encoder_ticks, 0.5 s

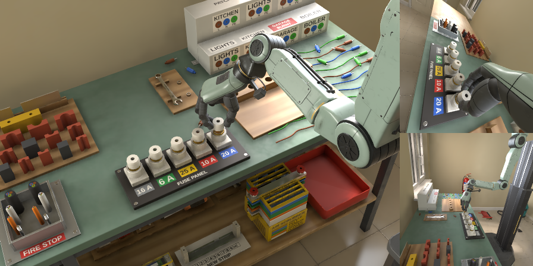R joints 0 1 96 30 -75 -56, 519 111 90, -1 0 -100, 59 81 0, 25, tips 19 34 149, 31 78 150, 8 79 149, -13 52 67. Torso joints 832. Base. Camera -283 536 975, 64 -29 -71, -47 -88 -6
2047,2054,3137,2392,1196,1410,25,19,34,149,31,78,150,8,79,149,-13,52,67,832,0,0,2048

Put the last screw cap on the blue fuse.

1947,1976,3217,2139,1362,1897,10,22,50,145,30,69,148,8,72,148,-13,52,67,832,0,0,2048
